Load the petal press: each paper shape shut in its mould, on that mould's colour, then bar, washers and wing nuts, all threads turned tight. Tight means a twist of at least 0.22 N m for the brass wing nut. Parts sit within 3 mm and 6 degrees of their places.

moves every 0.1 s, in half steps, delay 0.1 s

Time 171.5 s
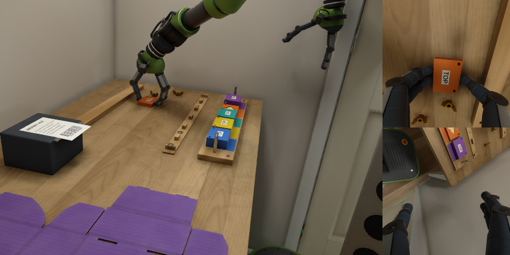C523 R594542522467591524426459554126t500425646i512574647m488574647e668480465 L473589512500600500404500529048t500533645i512468647m488468647e532486449

Lt500501500i500505500m500505500
Lt500495499i500504499m500504499
Lt500488497i500508498m500508498
Lt500481495i500511497m500511497
Lt500483496
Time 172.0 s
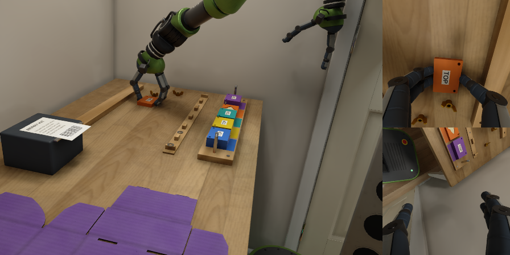C523 R594542522467591524426459554126t500425646i512574647m488574647e668480465 L473589512500600500404500529045t500532645i512470647m488470646e532486449

Lt500483496i500513497m500513497
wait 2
L501486497
L505470497
L528440493
L556418485500498500500
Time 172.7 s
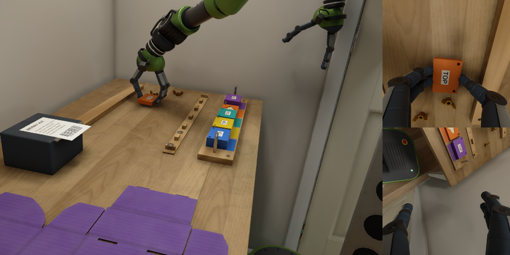C523 R594542523467591524426459554126t500425646i512574647m488574647e668480465 L474585512500600500404500528044t500531644i512469647m488469646e535488445

L598420477
L634440467500496500500
L659468461500496500500
L666486459500494500500
L669496460499494498500
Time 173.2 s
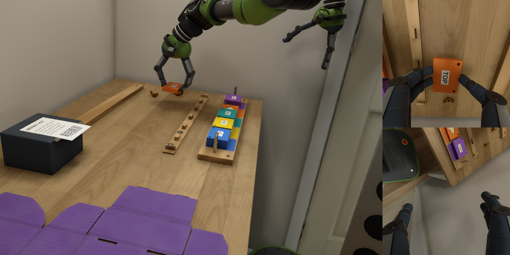C523 R595542522467591524426459554126t500425646i512574647m488574647e668480465 L499574507499600500403499526044t500531644i512469647m488469646e552497426

L669500460499494498500
L665502460499494498500
L656506461
L623512468
L587520478
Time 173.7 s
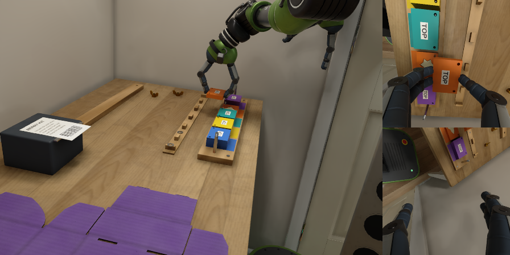C523 R595542522467591524426459554126t500425646i512574647m488574647e668481465 L531575499499600500403499523044t500531644i512469647m488469646e559498412

L548522487
L524522493
L508516498
L502512499
hold
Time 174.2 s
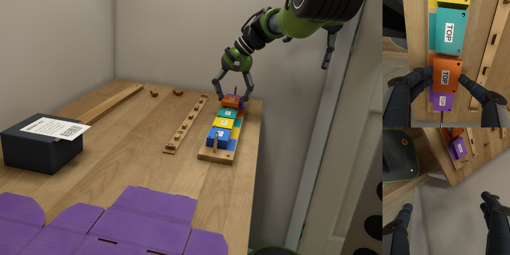C523 R594542522467591524426459554126t500425646i512574647m488574647e668480465 L537579498500600500403500523044t500531644i512469647m488469646e559498411

hold
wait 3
L500500500500498500500
L501502497
L501506497501498497500
L501508497
